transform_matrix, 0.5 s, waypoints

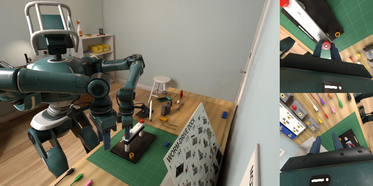R 526 -202 239, 1 0 -100, -92 40 -1, 38. L 475 1 114, 0 0 -100, 62 -78 0, 27. Base. Camera 859 -525 637, -47 77 -42, 85 53 3
right matrix: -0.403 -0.915 0.005 0.526 -0.915 0.403 -0.004 -0.202 0.002 -0.006 -1.000 0.239; gripper: 0.038
left matrix: 0.784 0.621 0.003 0.475 0.621 -0.784 0.003 0.001 0.005 0.000 -1.000 0.114; gripper: 0.027
base: 0.000 0.000 0.000

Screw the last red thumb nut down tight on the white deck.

right matrix: -0.395 -0.918 0.006 0.526 -0.918 0.395 -0.005 -0.201 0.002 -0.007 -1.000 0.239
left matrix: 0.946 -0.325 -0.001 0.475 -0.325 -0.946 0.006 0.001 -0.003 -0.005 -1.000 0.114; gripper: 0.021
